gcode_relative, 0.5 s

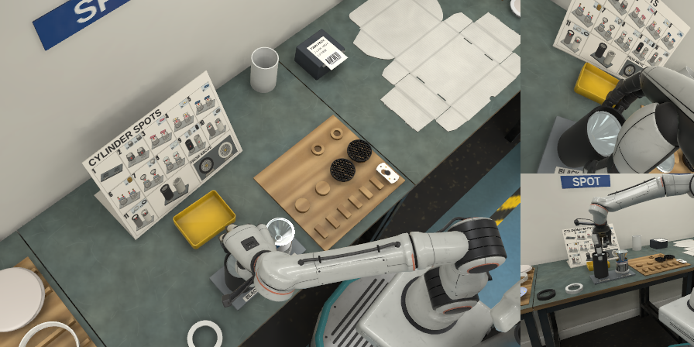R 504 327 138, -2 -1 -100, 93 -37 -2, 88, tips 21 12 177, 34 121 178, 9 121 178, -14 57 93, -31 56 83. Base. Camera 214 678 1566, 26 -36 -89, -76 -65 4

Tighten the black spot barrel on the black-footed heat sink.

G91 G1 X-0.2 Y1.4 Z-0.2 A0.1 B-0.2 C38.8 S88.6
M100 (little) 0.8 -1.0 1.6
